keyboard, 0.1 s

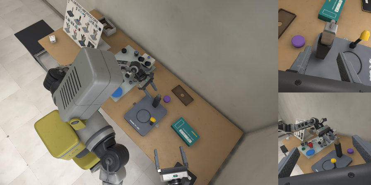R 192 811 98, -13 7 99, 99 1 13, 110. L 158 1007 484, 58 66 -47, -63 1 -77, 54. Base. Camera 1170, 6 90 43, 100 -7 0

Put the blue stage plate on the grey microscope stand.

L> a19 f8 w11 k1 q4 l2
